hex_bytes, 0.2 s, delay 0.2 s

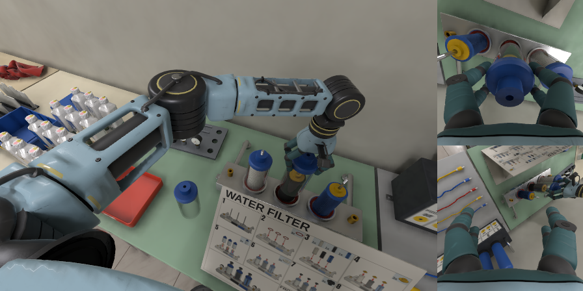R 528 253 31, -37 88 31, -59 -48 65, 112, tips 19 -66 131, 19 66 131, -19 66 131, -19 -66 131. L 233 463 323, 0 100 0, -99 0 17, 56, tips 19 36 131, 19 -36 131, -19 -36 131, -19 35 131. Base. Head 25 50. Camera 1507, 0 76 64, 100 0 0

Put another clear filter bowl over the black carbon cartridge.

8008008008008008000008008008008008008008008008008008008007FE7F683E800800800A21800800800800800800800800800800800800800800800800800
